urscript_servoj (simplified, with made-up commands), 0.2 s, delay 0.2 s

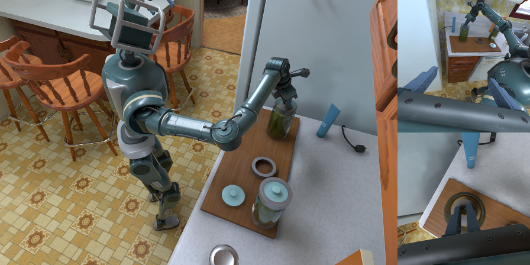R joints 103 45 -79 81 -99 90 34, 601 -281 202, 44 0 -90, 1 -100 1, 13. L joints 72 91 2 114 -34 95 0, 219 287 404, 43 -71 -55, -85 -52 1, 110. Torso joints 480. Base. Camera 53 -895 862, 18 64 -75, 96 -28 -1
right: servoj([1.7911, 0.7905, -1.3864, 1.4117, -1.7326, 1.5628, 0.5921])
right: rq_move(225)
left: servoj([1.2592, 1.5887, 0.0349, 1.9870, -0.5898, 1.6560, -0.0035])
left: rq_move(0)
set_torso([0.480])
set_base([0.000, 0.000, 0.0000])

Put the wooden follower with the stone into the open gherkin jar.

right: servoj([1.7834, 0.7948, -1.3879, 1.4189, -1.7353, 1.5566, 0.5953])
right: rq_move(232)
set_base([0.000, 0.000, 0.0001])
